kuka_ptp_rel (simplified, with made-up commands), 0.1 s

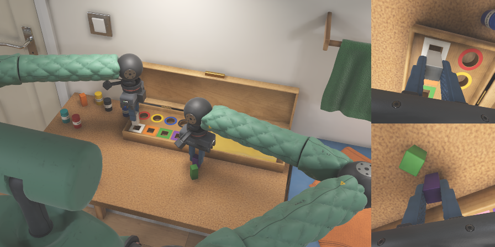R joints 87 46 -91 119 -94 88 -95, 661 -137 842, 0 0 -100, 20 98 0, 21. L joints 96 40 -97 106 93 -86 -24, 760 124 891, 0 0 -100, 100 1 0, 21. Torso joints 547. Base. Camera -289 -382 1882, 71 21 -67, 29 -96 0

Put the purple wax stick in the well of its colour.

R: GRIP(17.5)
L: PTP_REL {A1 -0.38, A2 -0.09, A3 -0.09, A4 -0.17, A5 -0.23, A6 0.16, A7 -0.21}
L: GRIP(17.7)
